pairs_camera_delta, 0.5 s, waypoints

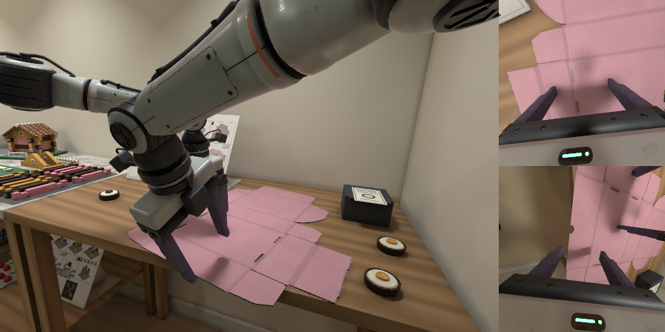R -77 154 440, 19 80 57, 50 -58 65, 90. L -125 131 636, 2 94 33, 85 16 -51, 128. Base. Camera 301, 4 -97 -24

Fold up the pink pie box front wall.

R: position x=+12 y=+23 z=+26 rotation rx=-0.1 ry=+0.0 rz=+0.3 | L: position x=-2 y=+15 z=+4 rotation rx=-0.2 ry=+0.1 rz=+0.2 grip=+1 | base forward=+0 left=+0 turn_left=+0.0
